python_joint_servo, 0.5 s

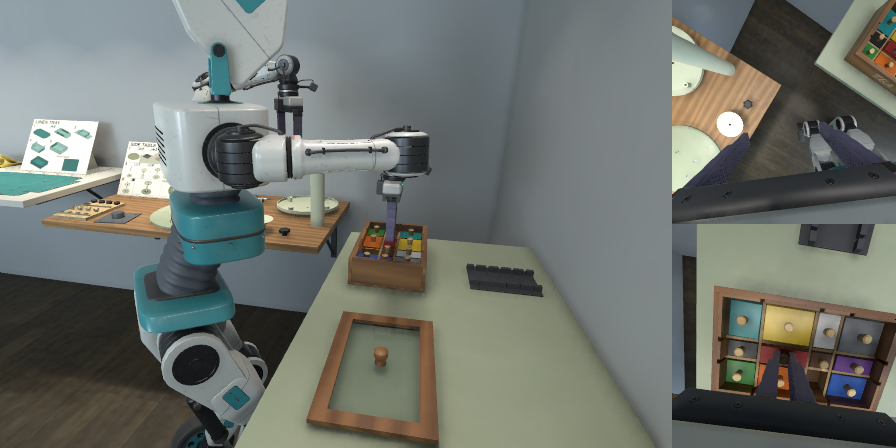R joints 92 22 -95 84 92 -85 102, 505 -81 74, 0 0 -100, -64 -77 0, 15. L joints 141 66 -114 113 -63 104 -134, 359 320 276, 0 0 -100, 0 -100 0, 128. Torso joints 325. Camera -147 -982 480, 44 84 -32, 89 -46 2
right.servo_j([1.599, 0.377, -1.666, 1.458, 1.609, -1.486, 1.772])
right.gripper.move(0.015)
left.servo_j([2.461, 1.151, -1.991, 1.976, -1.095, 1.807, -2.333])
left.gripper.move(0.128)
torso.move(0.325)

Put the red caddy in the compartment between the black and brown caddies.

right.servo_j([1.586, 0.376, -1.670, 1.457, 1.597, -1.474, 1.772])
right.gripper.move(0.025)
